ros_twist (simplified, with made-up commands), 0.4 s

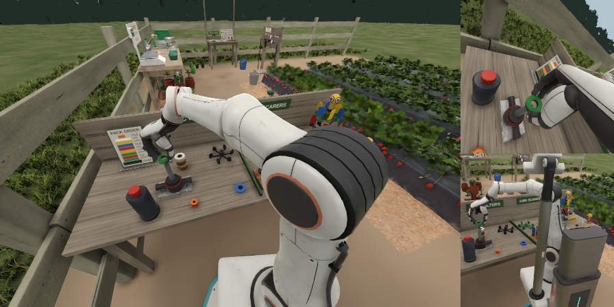R 512 411 222, 2 3 -100, 43 90 4, 45, tips 22 31 177, 34 96 178, 9 99 177, -15 61 79, -31 60 72. Base. Camera 24 153 671, 73 -4 -68, -6 -100 0

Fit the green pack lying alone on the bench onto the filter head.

twist: {linear: {x: 0.001, y: 0.000, z: -0.059}, angular: {x: 0.00, y: 0.00, z: 0.00}}
gripper: {position: 0.031}
thumb: {thumb_x: 0.000, thumb_y: 0.000, thumb_z: 0.000}
index: {index_x: 0.000, index_y: 0.000, index_z: 0.000}
middle: {middle_x: 0.000, middle_y: 0.000, middle_z: 0.000}
ring: {ring_x: 0.000, ring_y: 0.000, ring_z: 0.000}
little: {little_x: 0.000, little_y: 0.000, little_z: 0.000}
cmd_vel: {linear: {x: 0.000, y: 0.000}, angular: {z: 0.000}}
